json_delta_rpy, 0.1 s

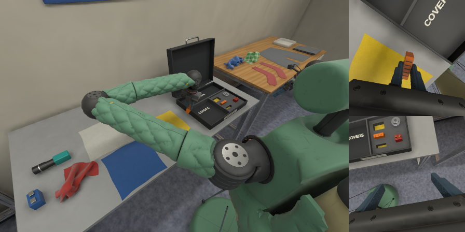R 520 -363 234, 36 22 -91, 50 -86 0, 110. L 588 197 129, 0 0 -100, -67 -74 0, 17. Base. Camera -131 481 772, 70 -18 -69, -22 -98 4

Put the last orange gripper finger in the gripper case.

{"left": {"position": {"x": 3.5, "y": -22.4, "z": -0.6}, "rotation": {"roll": 0.1, "pitch": 0.1, "yaw": -1.3}, "grip": 0.10}}
